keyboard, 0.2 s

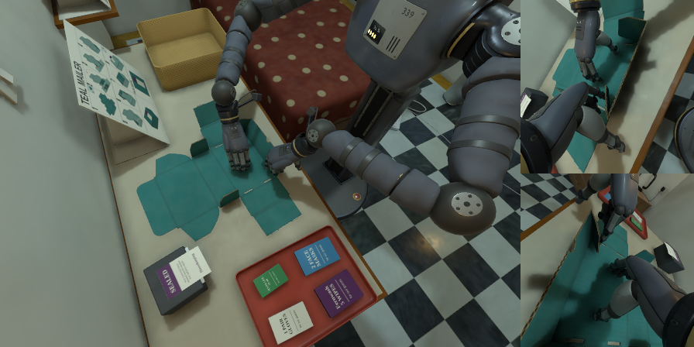R -47 698 451, -2 100 -2, 36 -1 -93, 87, tips 11 -4 124, 20 98 125, 2 99 124, -12 99 122, -28 98 106. L 90 670 391, 13 99 -1, 99 -13 -9, 66, tips 15 12 123, 17 -95 127, 6 -43 74, -10 -40 66, -22 -39 60. Camera 1513, 3 88 48, 100 -3 0

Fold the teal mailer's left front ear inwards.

R> x2 L> a19 r7 s5 q10 j3 x1
